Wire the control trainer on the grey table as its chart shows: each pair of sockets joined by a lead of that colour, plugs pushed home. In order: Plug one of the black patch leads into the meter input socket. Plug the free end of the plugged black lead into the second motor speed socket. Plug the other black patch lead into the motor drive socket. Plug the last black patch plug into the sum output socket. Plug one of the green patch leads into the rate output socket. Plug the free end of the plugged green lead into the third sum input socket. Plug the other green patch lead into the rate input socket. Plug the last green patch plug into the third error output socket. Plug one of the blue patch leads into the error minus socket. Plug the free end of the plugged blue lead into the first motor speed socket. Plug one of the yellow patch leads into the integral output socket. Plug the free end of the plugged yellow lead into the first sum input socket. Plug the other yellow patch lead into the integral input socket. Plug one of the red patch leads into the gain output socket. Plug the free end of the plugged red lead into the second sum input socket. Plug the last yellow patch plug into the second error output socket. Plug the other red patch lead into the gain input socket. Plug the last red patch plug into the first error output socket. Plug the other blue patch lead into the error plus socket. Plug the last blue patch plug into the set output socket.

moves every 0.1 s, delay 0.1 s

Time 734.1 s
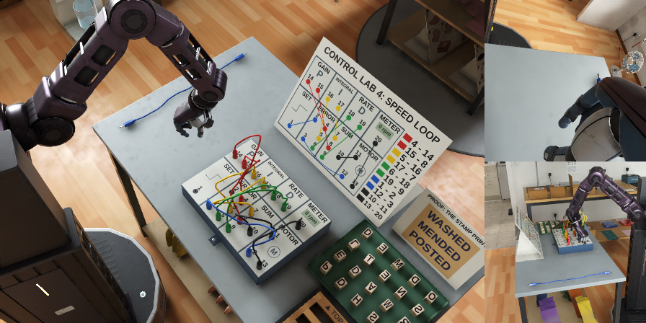C557 R469761452523597504405522524013t513521605i513558606m505537562r492534555l482532550e445659444

R531489555523516493500
R536490555521515493500
R536491556520514493500
R534492557519513493500
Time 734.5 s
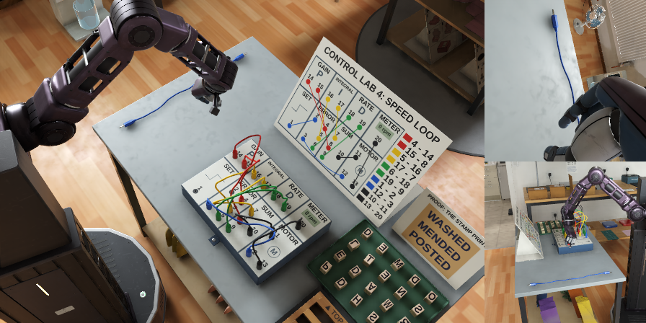C557 R482757472534591523414520547013t513521605i513558606m505537562r492534555l482532550e448660439

R531493559518512493500
R525496561517512493500
R519498563516512494500
R512501565515511494500
